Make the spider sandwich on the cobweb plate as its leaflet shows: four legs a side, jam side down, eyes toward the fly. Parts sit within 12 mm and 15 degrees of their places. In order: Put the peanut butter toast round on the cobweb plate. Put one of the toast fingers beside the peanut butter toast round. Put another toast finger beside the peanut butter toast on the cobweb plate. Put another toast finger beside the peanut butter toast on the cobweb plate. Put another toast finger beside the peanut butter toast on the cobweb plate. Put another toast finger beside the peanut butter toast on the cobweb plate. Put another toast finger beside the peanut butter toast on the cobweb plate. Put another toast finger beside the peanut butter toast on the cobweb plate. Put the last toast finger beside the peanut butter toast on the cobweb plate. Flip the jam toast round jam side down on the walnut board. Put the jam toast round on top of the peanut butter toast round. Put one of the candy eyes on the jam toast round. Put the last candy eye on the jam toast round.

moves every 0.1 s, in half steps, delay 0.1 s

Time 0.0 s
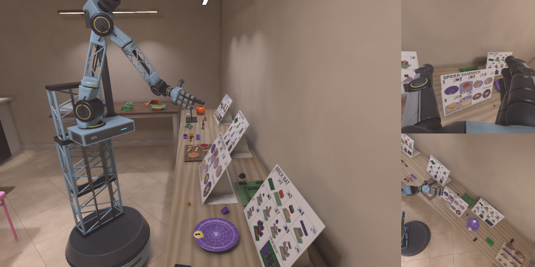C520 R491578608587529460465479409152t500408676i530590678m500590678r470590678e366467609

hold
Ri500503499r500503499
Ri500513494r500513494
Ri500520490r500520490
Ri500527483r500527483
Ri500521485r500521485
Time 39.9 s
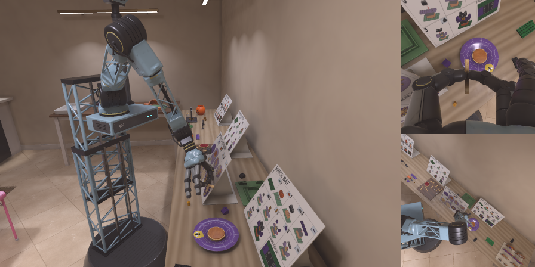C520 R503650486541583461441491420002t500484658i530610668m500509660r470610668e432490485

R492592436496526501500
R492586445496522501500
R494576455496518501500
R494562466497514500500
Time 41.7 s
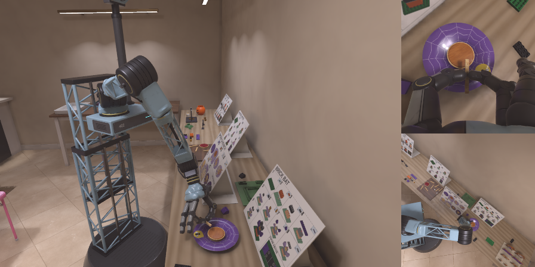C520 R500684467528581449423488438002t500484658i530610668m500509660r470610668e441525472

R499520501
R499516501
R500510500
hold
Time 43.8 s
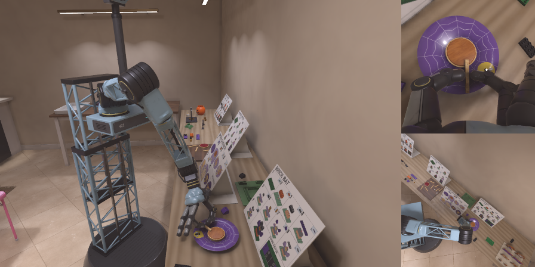C520 R500687467528581449423488438010t500482658i530624657m500515660r470624657e441527472

R502450516
R504436524501500499500e490444513
R506420534500500497500e486430517
R506408542500500497500
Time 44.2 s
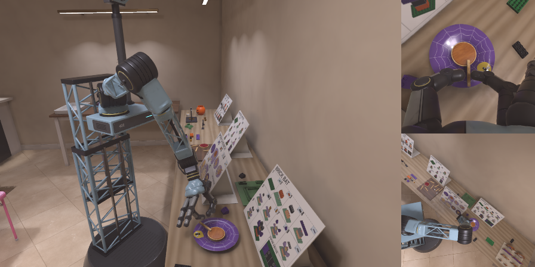C520 R501675472529581449423489438010t500482658i530624657m500515660r470624657e440516475

R509400551500498497500
R510396555
R509396559500498497500
R510398564
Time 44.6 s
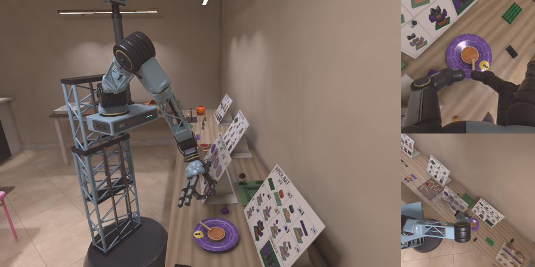C520 R502655483531580449423490437010t500482658i530624657m500515660r470624657e438497483

R512402568501498499500e488414555
R513408575503498497500e489420557
R512414579503496497500e489424559
R514418586501496496500e495428565
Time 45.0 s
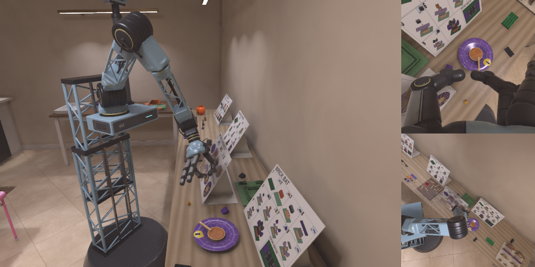C520 R504638495534580450424492436010t500482658i530624657m500515660r470624657e436484492

R516424592501494496500e496436567
R516430597503494497500e499442566
R516438600501494499500e502446564
R518442604503492497500e505456564
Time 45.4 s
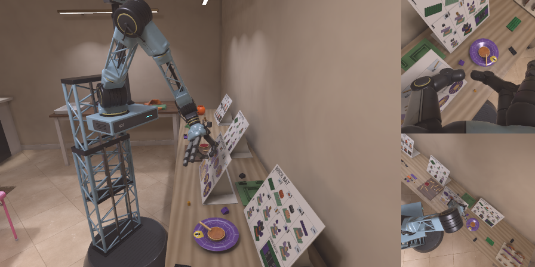C520 R507623514538580453426495433010t500482658i530624657m500515660r470624657e435471505

R518450607503492497500e505462561
R517454609504492499500e508468558
R514462612503490500500e515476556
R512468613501490499500e522482552
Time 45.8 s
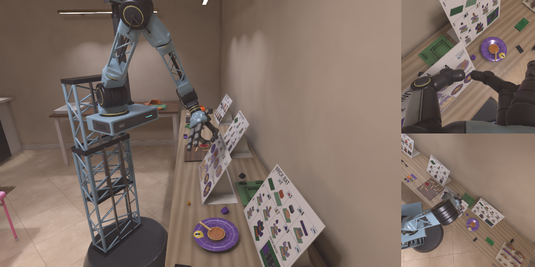C520 R510613535541580456430497429010t500482658i530624657m500515660r470624657e436463517

R510476616501490499500e527490549
R505482617503492500500e532496548
R502488617503492500500e539502549
R501496619501492499500e547510549
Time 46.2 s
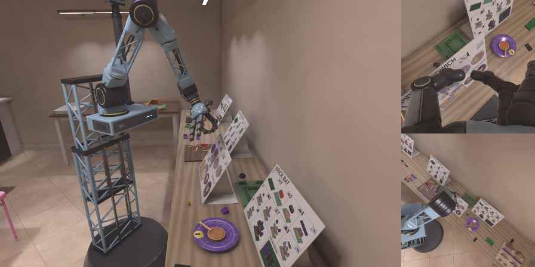C520 R512608559544580460434499425010t500482658i530624657m500515660r470624657e441460528

R500504620501492499500e556518549
R498510619501492499500e563526553
R498514619500494500500e570532557
R498520619500494500500
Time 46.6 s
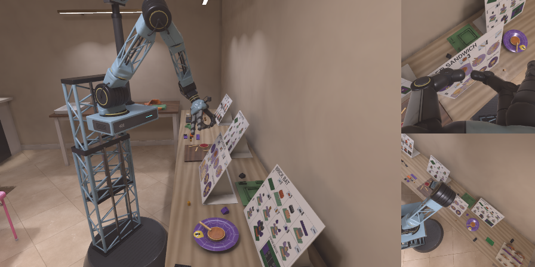C520 R511609586547580462438500421010t500482658i530624657m500515660r470624657e455465541

R498526619
R498532616500498500500
R500538615499498501500
R502540615e571564584
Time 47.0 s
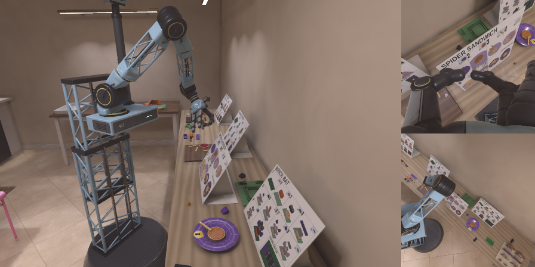C520 R511614606548580463440499420010t500482658i530624657m500515660r470624657e466472553

R505544615499500501500e567570586
R505548612499502501500e562572591
R507552610497502500500e553574597
R508552609497504500500
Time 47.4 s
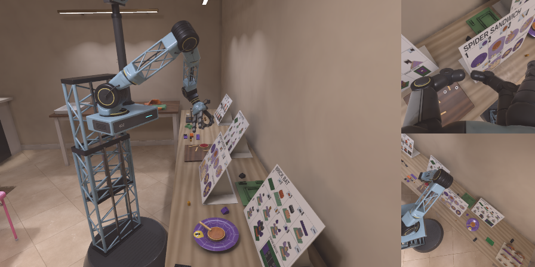C520 R512625632547579461439497421010t500482658i530624657m500515660r470624657e482489576

R511556606497506500500
R514558603499506501500
R517562603497504503500
R518564602497506503500
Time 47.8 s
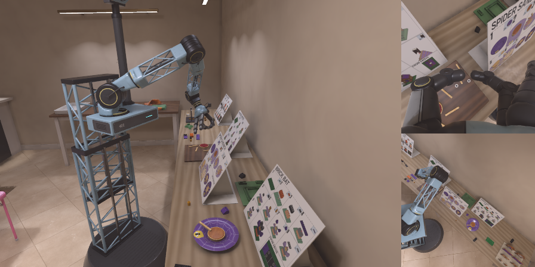C520 R514635650544579457436494423010t500482658i530624657m500515660r470624657e488501591

R519566600499506501500
R521570596499508501500e511594586
R522572592499508501500e506598582
R525576589499508501500
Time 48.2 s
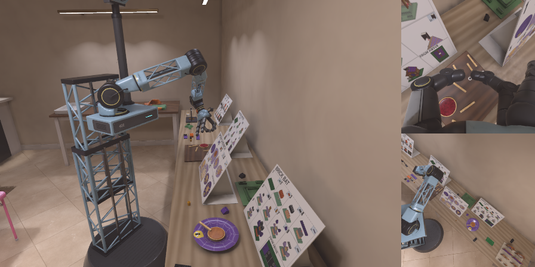C520 R518649670539579453432491428010t500482658i530624657m500515660r470624657e491519610

R526578587500506503500
R526582582500506503500
R526580573501506501500
R522576563501504501500
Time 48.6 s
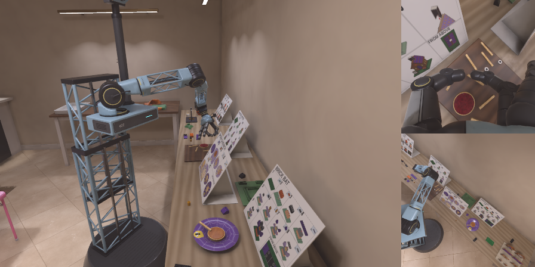C520 R523667689534579449427487433010t500482658i530624657m500515660r470624657e488545631

R517564551503504500500
R514550537
R512536525501500499500
R507524513501500499500
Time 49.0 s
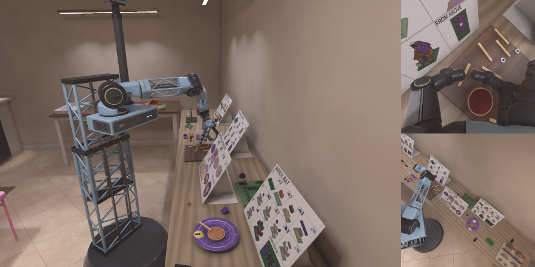C520 R526677697532579448426487434010t500482658i530624657m500515660r470624657e485556639

R503512506
hold
hold
hold
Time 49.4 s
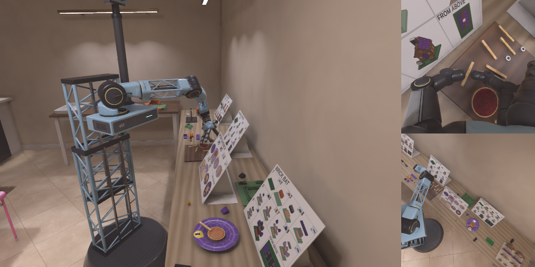C520 R526680698532579448426487435010t500482658i530624657m500515660r470624657e483560641

R500500500
Rt500499500m500502500
R499506499t500496500m500505500
R497512500
R496522499500498500500
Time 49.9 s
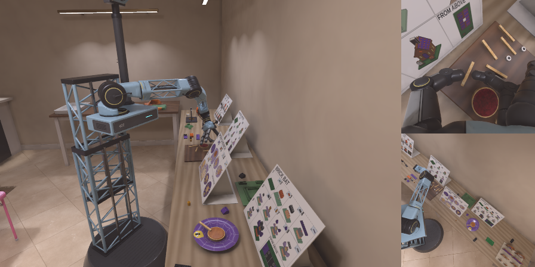C520 R526681698532579448426487434016t500479658i530624657m500519660r470624657e483560641

R496530499500496500500
R496536499
R496536499
R497530500
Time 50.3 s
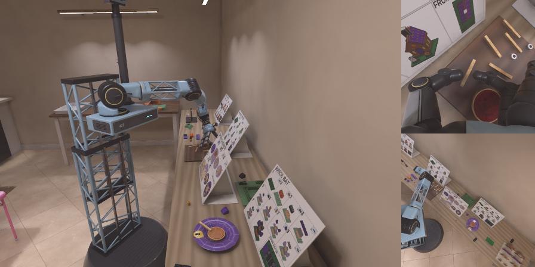C520 R526687698533579449427487433018t500478657i530624657m500520660r470624657e483563642

R499520499
R499512499
R499508499
hold
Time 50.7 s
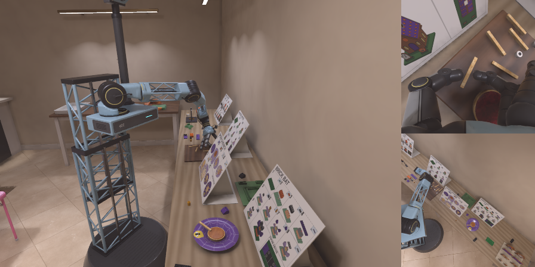C520 R526690698533579449427487433018t500478657i530624657m500520660r470624657e482567642

Rt500499501
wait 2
Rt500498502
Rt500503501m500496500
R497502500t500504501m500495500
Rm500495500
Rt500504501m500495500
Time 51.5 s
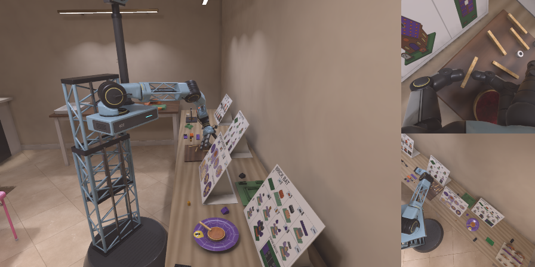C520 R526690698533580449427488433012t500481657i530624657m500516660r470624657e482567642

R499502499m500495500
Rt500503500m500495500
Rt500504500m500495500
Rt500499500m500499499
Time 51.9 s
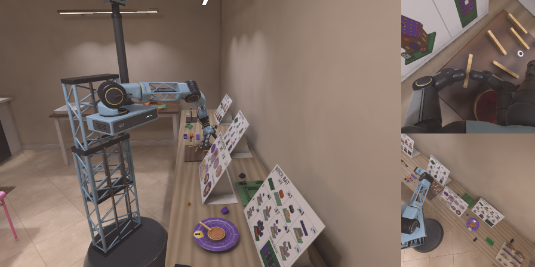C520 R526690698533580449427488433004t500484658i530624657m500511661r470624657e482567643

Rt500501498i500497503m500496497r500497503
Ri500493506m500495496r500493506
Rt500503499i500493506m500495497r500493506
R499500499i500492506m500495498r500492506
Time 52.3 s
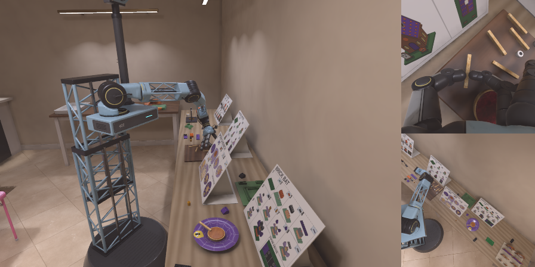C520 R526691698533580449427488433003t500484657i530620661m500511659r470620661e482567643

Ri500492506r500492506
Ri500492506r500492506
R499500499500498500500i500492505r500492506
R500496500i500493505
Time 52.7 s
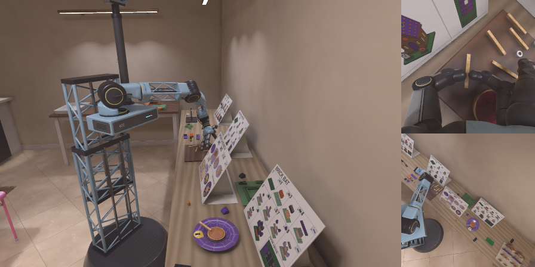C520 R525690698532580449427487433002t500484657i530611668m500510660r470617663e482567643

R501490499i500494503r500492505
R501480499501500499500t500503499i500495503r500492505
R499470499i500498501r500492505
R500460500t500502499i500497501r500492505
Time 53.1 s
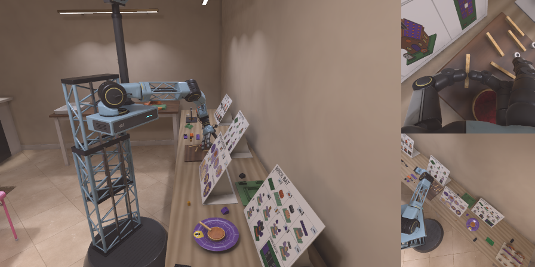C520 R525687698533580449427487433002t500485658i530603672m500510660r470608670e483564642

R500462500i500501499m500497499r500496502
R501470499i500504497r500501499
R499482499i500506496r500505497
Ri500505497r500505497
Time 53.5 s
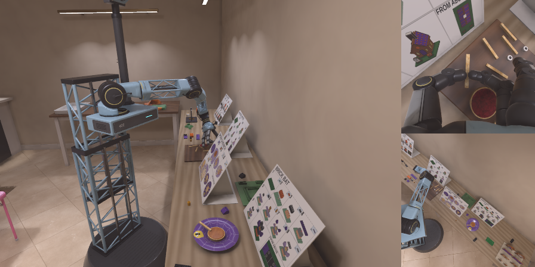C520 R525681698533580449427487432002t500485658i530605671m500510660r470605671e484560640

hold
Ri500503499r500502499
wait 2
R499494496
R497488492
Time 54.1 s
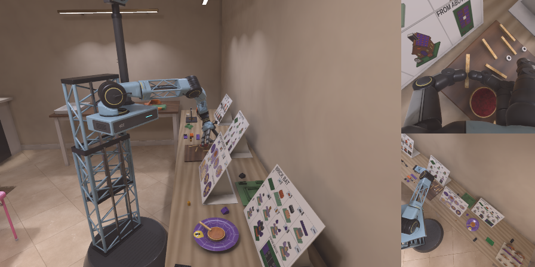C520 R525681698533580449427487433002t500485658i530610668m500510660r470609668e484559640

R494476480
R488468469500498497500
R483456455500496497500
R477446441500496497500
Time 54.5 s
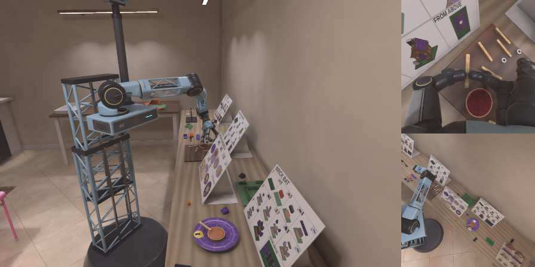C520 R524677695534579450428488432002t500485658i530610668m500510660r470609669e486554637

R474436427500496497500
R472432417500496497500
R472428411500496497500
R472428408501496499500
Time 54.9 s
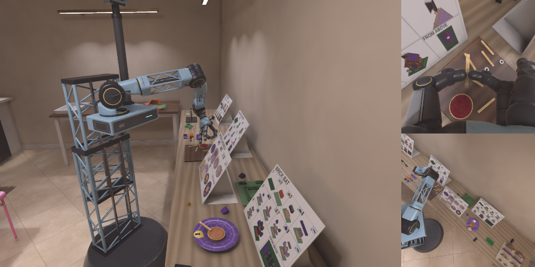C520 R520665681538579452430491429002t500485658i530610668m500510660r470609669e490538625

R474426407501496499500
R474426407501498499500e502416412
R477426407501498499500
R479428407501498499500
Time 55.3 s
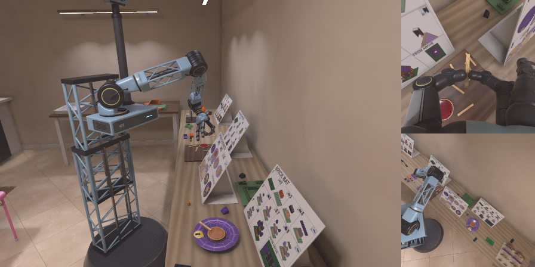C520 R514651663542579455432494427002t500485658i530610668m500510660r470609669e492519608

R482426407501498499500
R484426405
R486428405500500500500
R489428405501500499500
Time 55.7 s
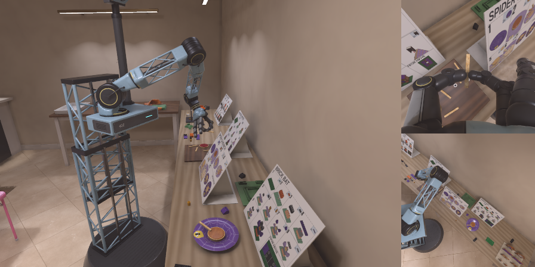C520 R510634642544579457434496425002t500485658i530610668m500510660r470609669e486498586

R489428405e455418408
R491428404e450420409
R492430402501502501500e440422410
R493432404e431420413
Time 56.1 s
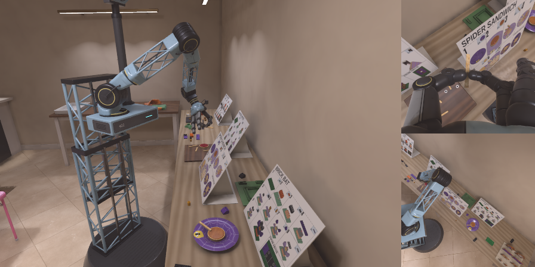C520 R509620623545579459434498425002t500485658i530610668m500510660r470609669e476481568

R495434402501504499500e424424417
R496436401501504499500
R500438400500506500500
R500442397500506500500
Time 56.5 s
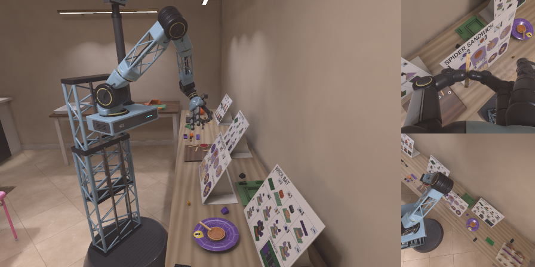C520 R508607604545580459433500426002t500485658i530610668m500510660r470609669e460466552

R502446395500506500500
R503452394500508500500e409448447
R503458391499510501500e415456453
R505464390499510501500e419462460
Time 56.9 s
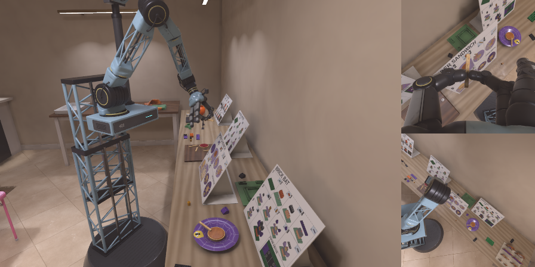C520 R508598585543580458430500429002t500485658i530610668m500510660r470609669e446457544

R506472388499512501500e429470467
R505480387497512500500e440478469
R505494387497514500500e457490469
R503504388499512501500e470498465
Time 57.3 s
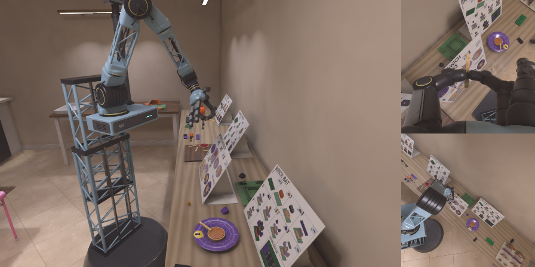C520 R509591560539580453424499435002t500485658i530610668m500510660r470609669e429450535

R503516388499514501500e485508461
R502526390497514503500e497516458
R500538391496516501500e509528453
R498548397496514501500e518534448
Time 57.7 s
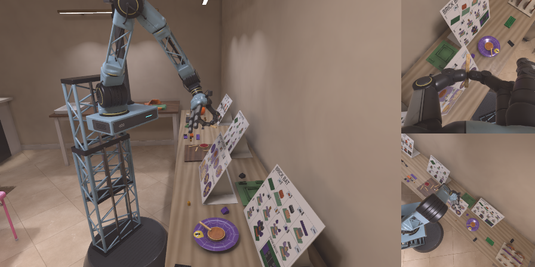C520 R510594540533580450419497441002t500485658i530610668m500510660r470609669e427452528

R496556401497514503500e525542443
R496564407497514503500e529548442
R496572412497514503500e533556440
R495580417497512503500e536562440
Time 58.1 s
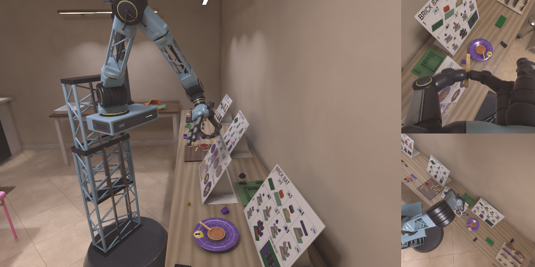C520 R509605520527580446414494450002t500485658i530610668m500510660r470609669e431460517

R494584421497512503500e539568440
R494588424499512501500e538572442
R495592431499510501500e536576443
R495594434499510501500e536580446
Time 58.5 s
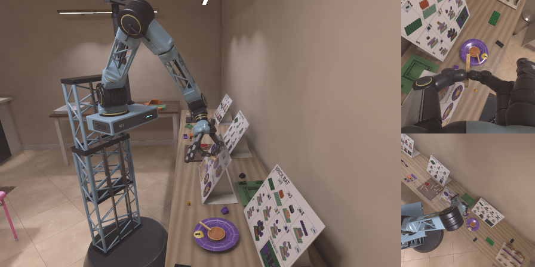C520 R508624501519580443409492458002t500485658i530610668m500510660r470609669e440477502

R495598439499508501500e538586450
R497600443499508501500e536588452
R495604448499508501500e535594453
R497606449499508501500
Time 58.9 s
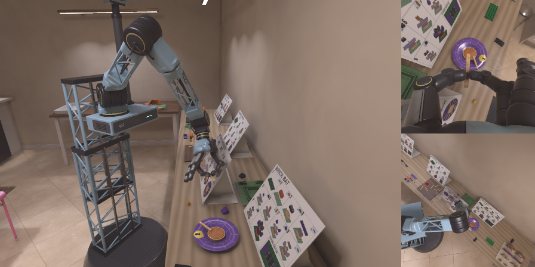C520 R507641490515580441407490463002t500485658i530610668m500510660r470609669e445489495

R497606452500506503500
R497604455500506503500
R497596460499506501500
R497586466499504501500e517580474
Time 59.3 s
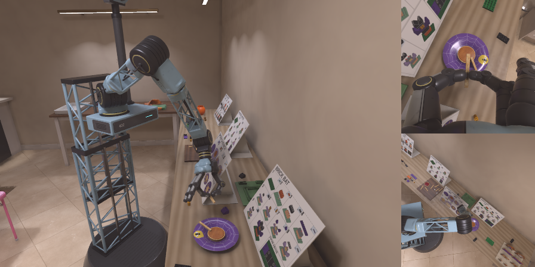C520 R506662480510580440406488468002t500485658i530610668m500510660r470609669e451508487

R500568475500502500500
R497552480500502500500
R498534490500502500500
R500522497
